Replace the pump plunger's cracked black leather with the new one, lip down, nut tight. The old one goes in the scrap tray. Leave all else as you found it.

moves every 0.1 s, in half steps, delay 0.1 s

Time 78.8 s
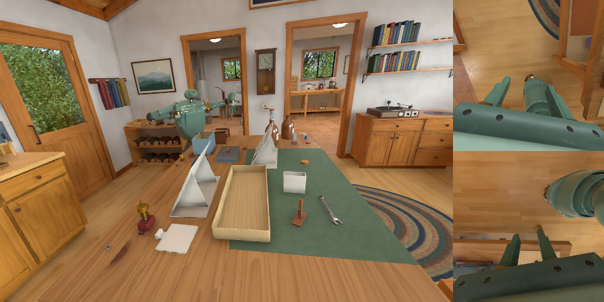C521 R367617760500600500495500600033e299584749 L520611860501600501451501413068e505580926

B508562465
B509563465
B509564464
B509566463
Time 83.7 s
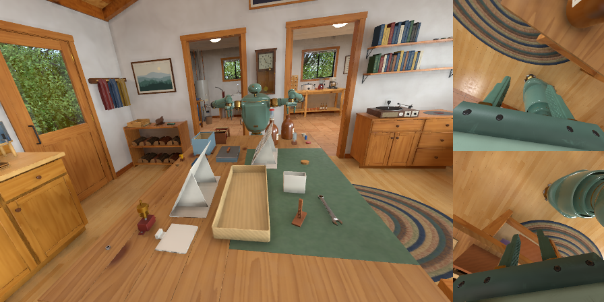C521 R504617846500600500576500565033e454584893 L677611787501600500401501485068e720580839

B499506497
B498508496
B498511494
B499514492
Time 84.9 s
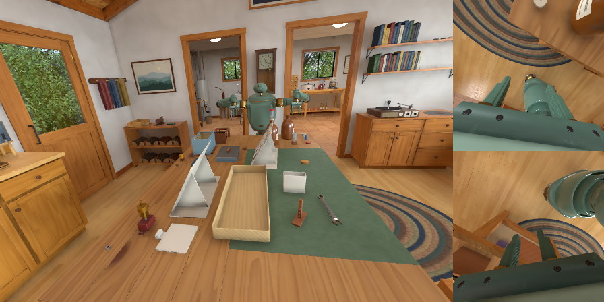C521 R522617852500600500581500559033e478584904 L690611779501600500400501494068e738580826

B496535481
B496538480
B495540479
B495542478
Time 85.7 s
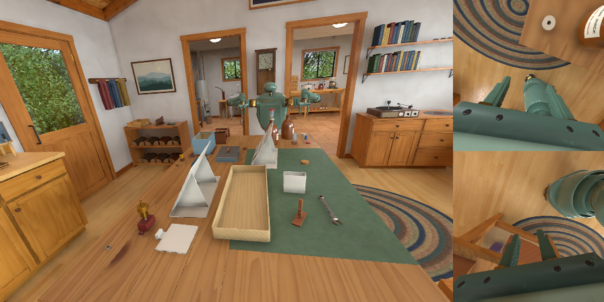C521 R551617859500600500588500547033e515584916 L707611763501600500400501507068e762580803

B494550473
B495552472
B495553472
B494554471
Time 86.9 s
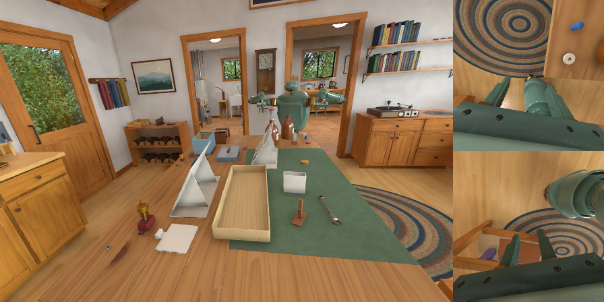C521 R611617862500600499598500522033e593583924 L736610728501600499406501534068e800580749

B494562468
B494562469
B493561468
B493560467
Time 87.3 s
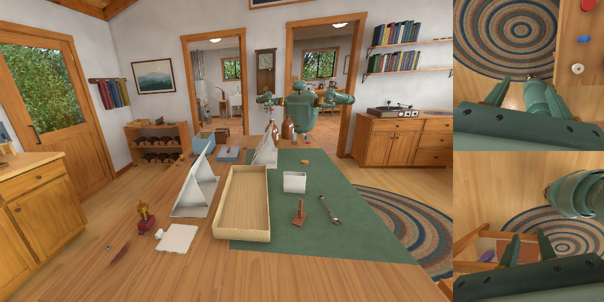C521 R634617856500600500599500512033e621583920 L744611710501600500410501543068e811580726

B493560467
B494560468
B494560468
B493560468
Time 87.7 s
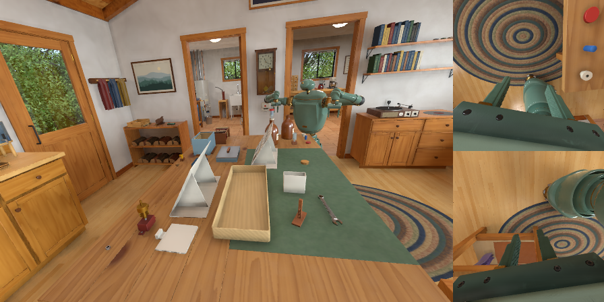C521 R655617850500600500600500502033e649583915 L750611694501600499415501552068e818580703

B493559469
B494558470
B494557470
B494556470
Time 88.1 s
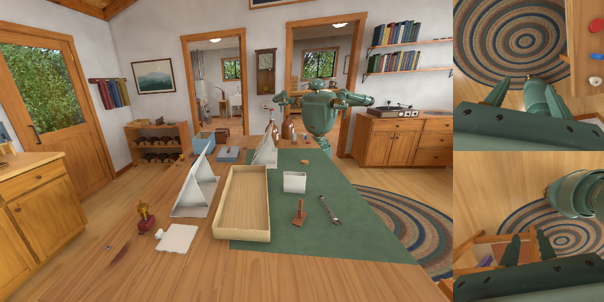C521 R675617842500600500600500492033e675583907 L755611677501600499420501560068e823580680

B494555470
B494554471
B495554473
B495554474
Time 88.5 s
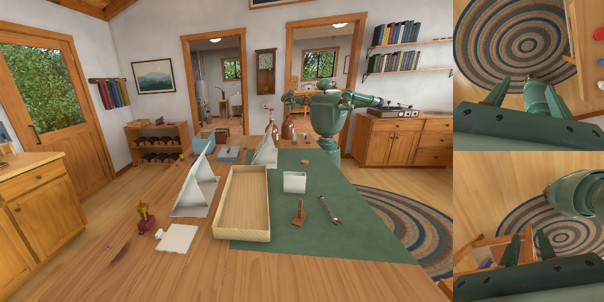C521 R695616833499600500599501483033e699583899 L759610662500600499426500567068e824580658

B495550473
B495547474
B494546475
B496546475
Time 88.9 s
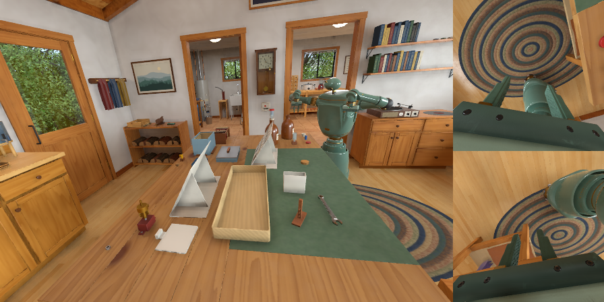C521 R708617823500600500597500475033e721584890 L758611647501600499432501573068e825580639

B496543476
B494541478
B494539479
B496537480
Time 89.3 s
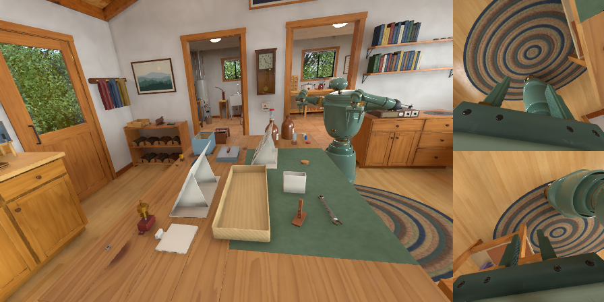C521 R722617814499600500595500468033e739584880 L759611635500600499437501578068e825580622

B496535482
B496532483
B496530484
B497528485
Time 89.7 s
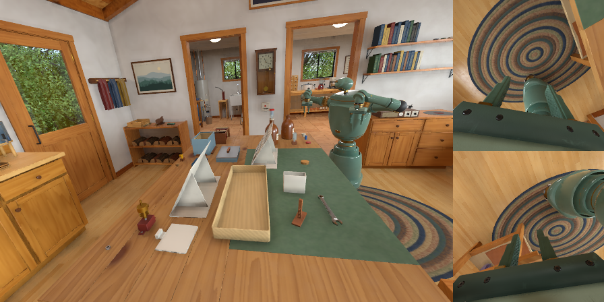C521 R731617806500600500593500463033e752584871 L758611625500600499442501581068e824580609

B497526486
B497524487
B497521489
B498518490
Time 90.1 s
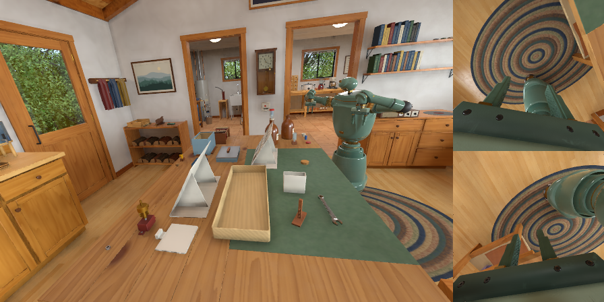C521 R738617800500600500591500459033e761584865 L757611618500600499445501584068e822580600

B498516491
B498513493
B499511495
B499508496
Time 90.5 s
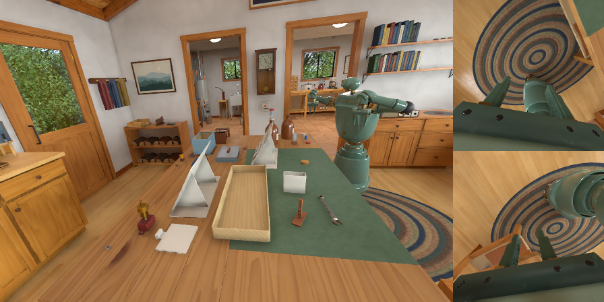C521 R742617796500600500590500457033e765584861 L756611614500600499447501585068e821580594

B499505497
B500503498
hold
hold
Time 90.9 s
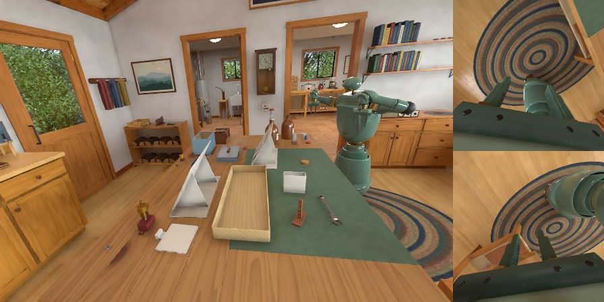C521 R743617795500600500590500456033e767584860 L756611612500600499448501585068e821580593

hold
hold
B500501500
B501504499
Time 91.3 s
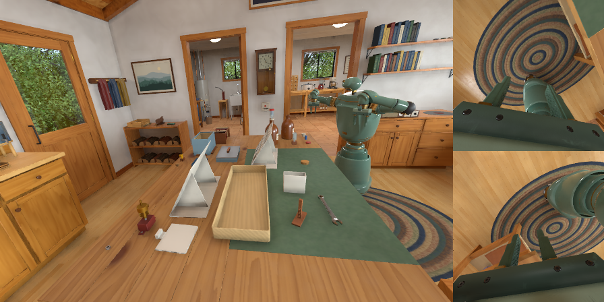C521 R743617795500600500590500456033e767584859 L756611612500600499448501585068e821580593

B503509497
B505514496
B507518495
B508522494
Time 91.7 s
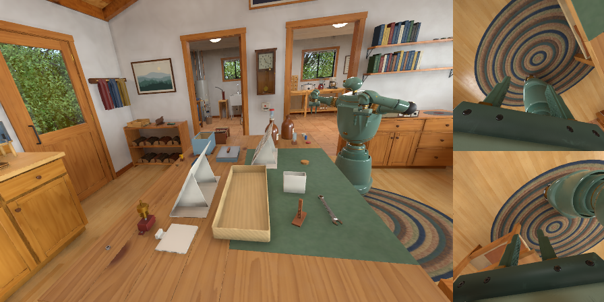C521 R743617790500600500589500455033e768584854 L754611607500600499449501586068e818580587

B510527493
B511532491
B513536490
B514539489
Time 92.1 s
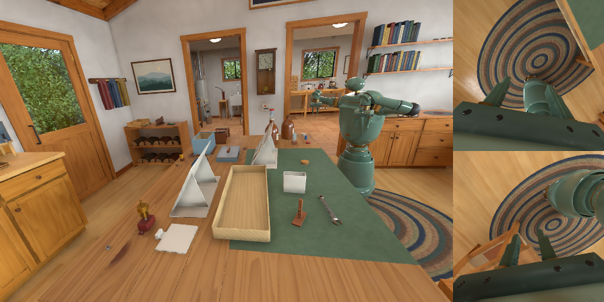C521 R742617778500600500588500452033e769584841 L748611595500600499451501587068e813580573

B515543488
B517547487
B519550486
B520553486
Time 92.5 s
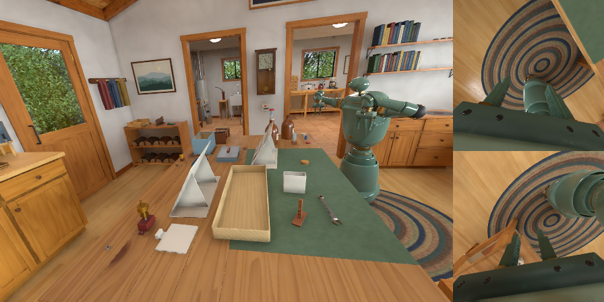C521 R741617760500600500586500449033e770584822 L740611577500600499455501589068e803580552

B520556485
B521558484
B522561483
B523563482
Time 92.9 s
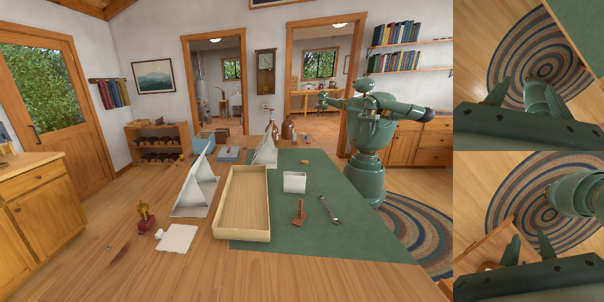C521 R739617737500600500583500445033e771584798 L729611555500600499459501591068e791580527

B524565482
B525566482
B525567482
B525568481
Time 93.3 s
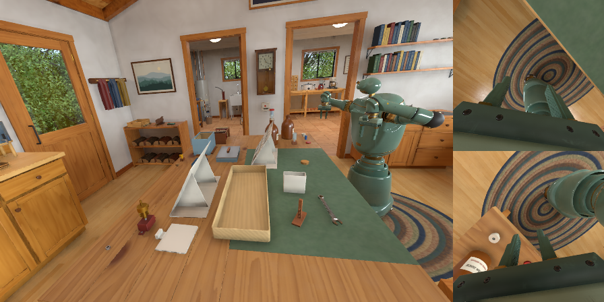C521 R734617712500600500580500440033e770584771 L714611530500600499465501594068e774580499

B525568481
B525569481
B525569481
B525568481
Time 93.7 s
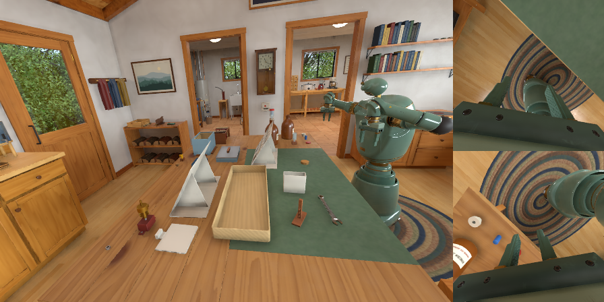C521 R729617685500600500576500435033e768584743 L697611505500600499470501595068e756580471

B525567482
B525566482
B524564482
B523563483
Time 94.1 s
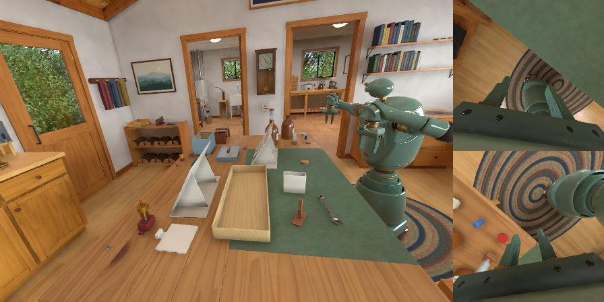C521 R721617661500600500573500431033e764584715 L680611482500600499476501597068e736580445

B522561483
B521558484
B521556485
B520553485
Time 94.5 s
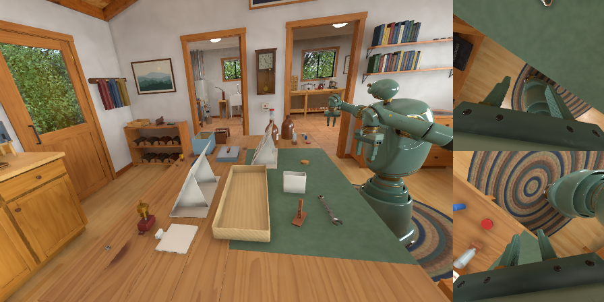C521 R714617639500600500569500428033e759584691 L664611463500600499481501598068e718580423

B518550486
B517547487
B516543488
B514539489
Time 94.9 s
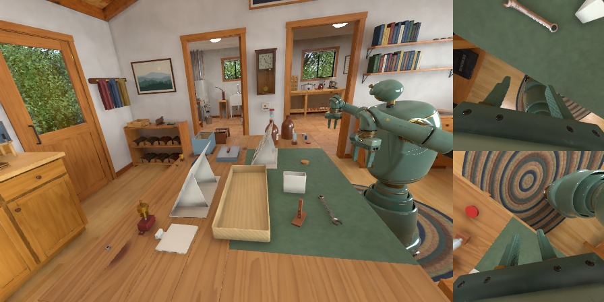C521 R707617622500600500566500425033e754584673 L650611448500600499485501599068e702580406

B512535490
B511531492
B510527493
B508523494
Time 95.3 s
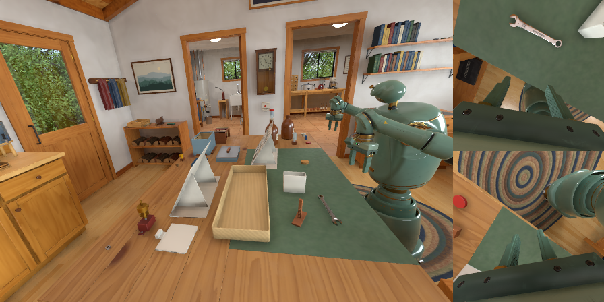C521 R702617610500600500564500423033e751584660 L640611438500600499487501599068e692580394

B506518495
B505514496
B504509497
B502504498
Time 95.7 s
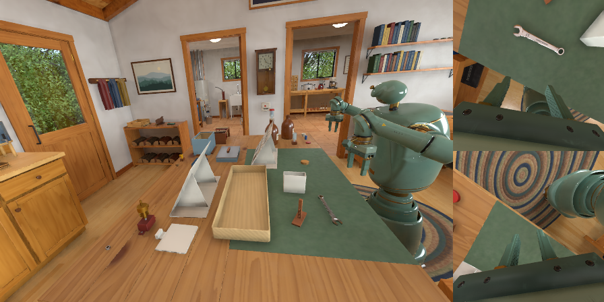C521 R699617604500600500563500422033e749584654 L635612433500600499488501599068e687580389

hold
hold
hold
hold
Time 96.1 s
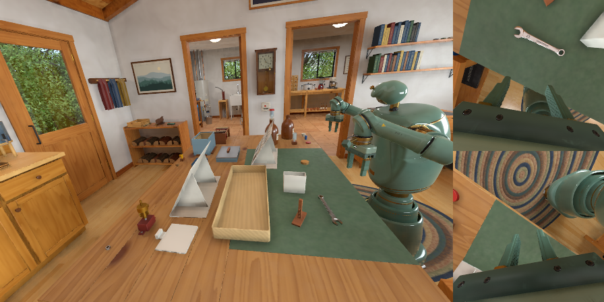C521 R700617605500600500563500422033e750584654 L635611434500600499489501599068e686580389

hold
hold
hold
L484528515500462500507
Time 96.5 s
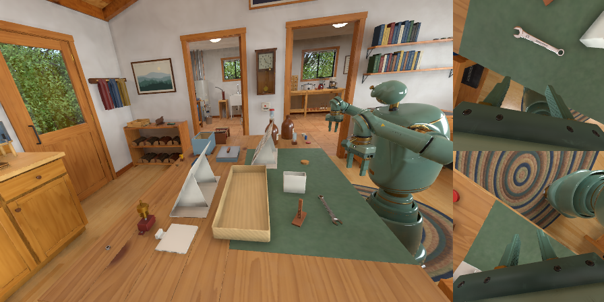C521 R700617605500600500563500422033e750584654 L635611434500600499489501599068e686580389

R498504499500500500540 L464558527500422500500
R473516486500500500540 L454570532502408501500
R445528469500500500540 L453570534501406503500
R427536456500500500516 L453572534501404503500
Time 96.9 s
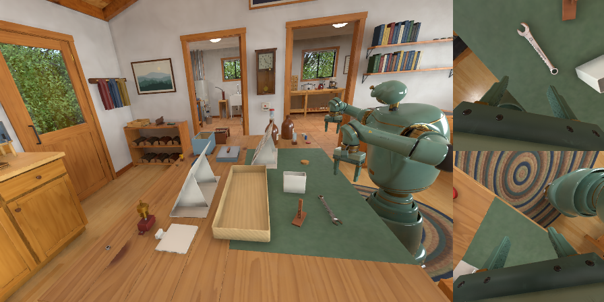C521 R693620601500600500563500422083e741583654 L626625440501600499431501572075e679581394

R416542449 L453570534501404503500
R411544447 L458566531501412503500
R411544447 L464558527501424503500
R412542445 L479534516501454503500
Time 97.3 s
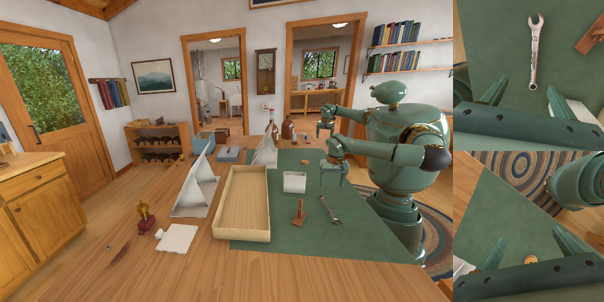C521 R673629590501600501563500422089e717586647 L616639447501600499401501514075e671583400

R412542445 L495510507501484503500
R411544447499500504500
R411544447
R413542448
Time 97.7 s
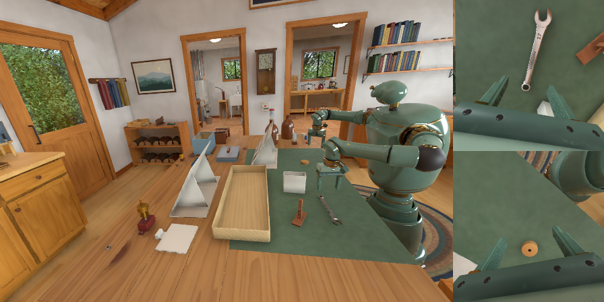C521 R653638579501600500563499422089e698592635 L615640447500600500400500506075e670583401

R416540449
R429534456
R446526467
R472516483
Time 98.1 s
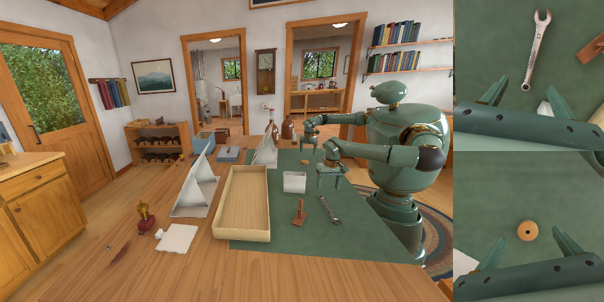C521 R637645569501600500563499422089e686598623 L615641447500600500400500507075e670583400

R491506496
hold
hold
hold
hold
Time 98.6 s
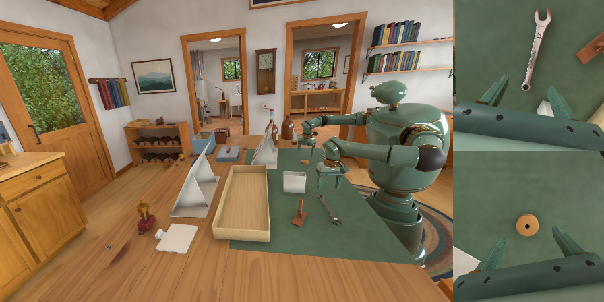C521 R636646569500600500563500422089e686598622 L615640447500600500400500507075e670583401

R503502503 L503502503
hold
hold
hold
R501524503500500500493 L499530491500500500465e500524496
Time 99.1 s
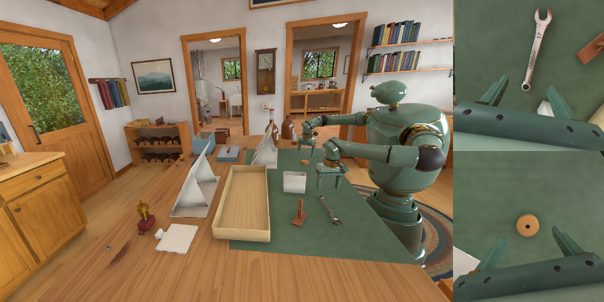C521 R636646569500600500563500422089e686598622 L615641448500600500400500507075e670583401

R500546504 L496562482e503534493
R499556504 L496576477
R499550502 L499572480
R504546501 L502566490
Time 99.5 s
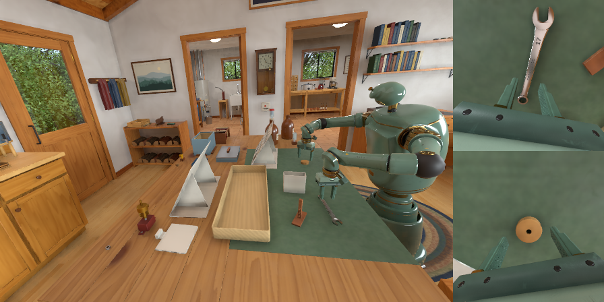C521 R635657569500600500563500422082e686606622 L614656443500600500400500507040e671590399

R502536501 L499552497
R502522501 L502530501
R502508501 L504510501
hold
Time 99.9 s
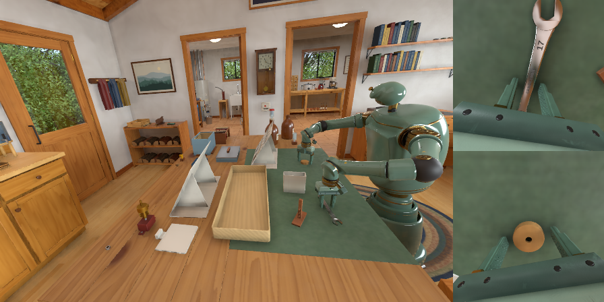C521 R635662569500600500563500422082e687609621 L614663442500600500400500507040e670593400

hold
R502502501500500500472
hold
hold
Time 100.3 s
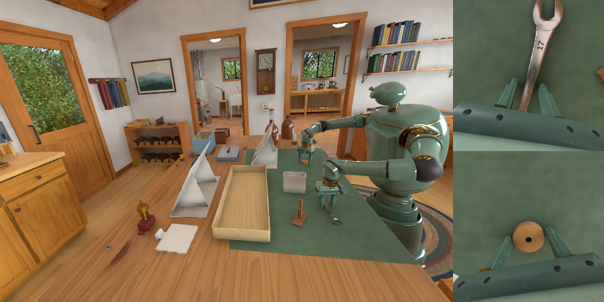C521 R635662569500600500563500422056e687609621 L614663442500600500400500507040e670593400

R501502503500500500496
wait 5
L502500501500498500460
hold
hold
hold
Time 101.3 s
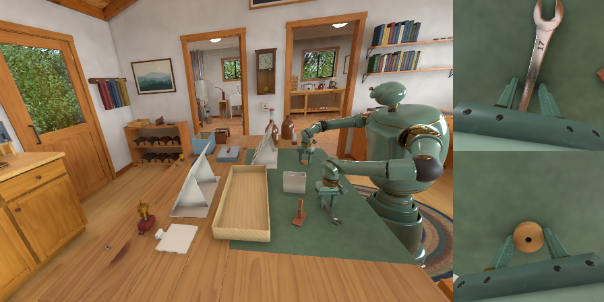C521 R635662569500600500563500422056e687609621 L614663442500600500400500506040e670593400

hold
hold
hold
hold
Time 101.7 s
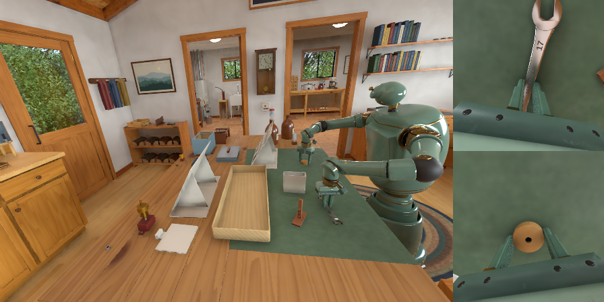C521 R635662569500600500563500422056e687609621 L614663442500600500400500506016e670593400

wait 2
R502484501 L501482503
R504464501 L504462501499504502500
R513442505 L510438502499520502500
R524428509 L520420503500536500500
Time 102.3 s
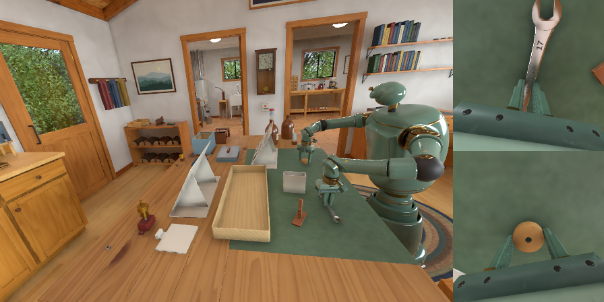C521 R636656569500600500563500422056e686604623 L614657442500600500400500509016e672590398

R542418514 L533406504499548497500
R560414516498500499500 L545400506498554499500
R568414519 L551398506498558499500
R568414519 L551396506499558497500
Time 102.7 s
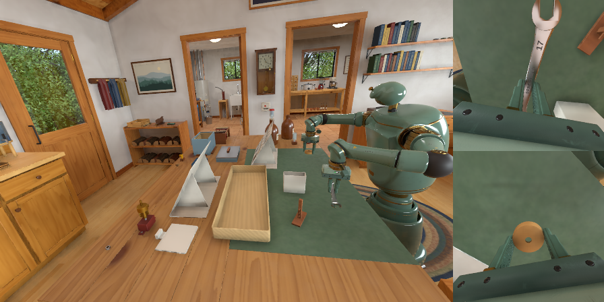C521 R646638572499600499563500422056e692591630 L622636443499600500411499545016e677584395

R565416520 L547398505499556497500
R563420519 L547404505498556499500
R556430517 L541418505498548499500
R544448512 L532438506499536497500
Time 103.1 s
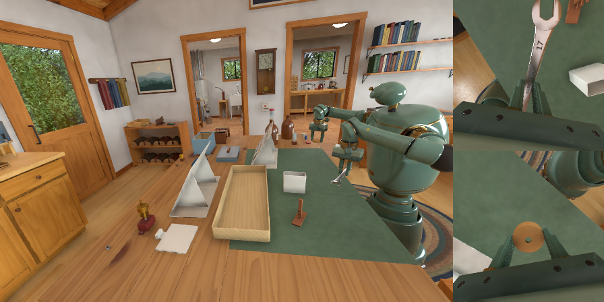C521 R659619575499600499563500422056e700578636 L632614444499600500437499578016e680579393

R525472507 L518466504499520497500
hold
hold
R501502503
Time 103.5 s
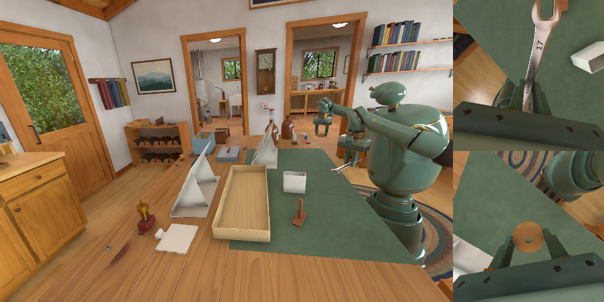C521 R663614576500600499563500422056e701575637 L634608444500600500448500585016e680577394

hold
B500498500
B499495501
B497492502
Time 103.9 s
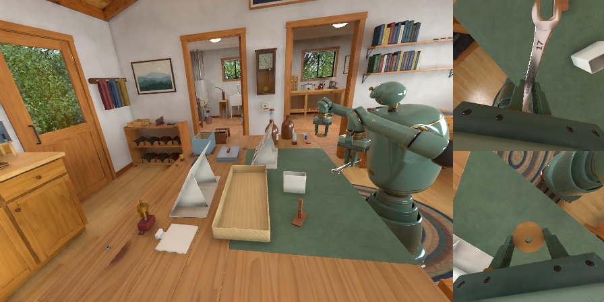C521 R664614577500600500563500422056e702575638 L635608445500600500447500585016e681577394

L504500501 B496489503
B495486505
B494483506
B493480507
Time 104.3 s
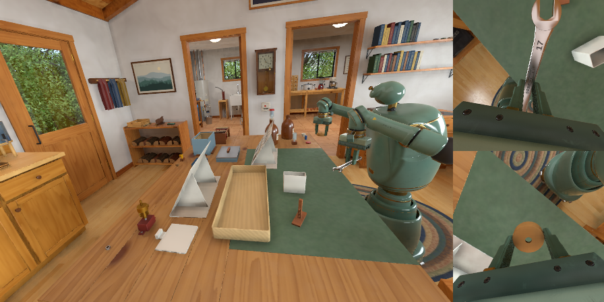C521 R666614582500600500564500423056e703575643 L639608449500600500446500584016e686577399

B492477507
B491474508
B491471509
B490467509
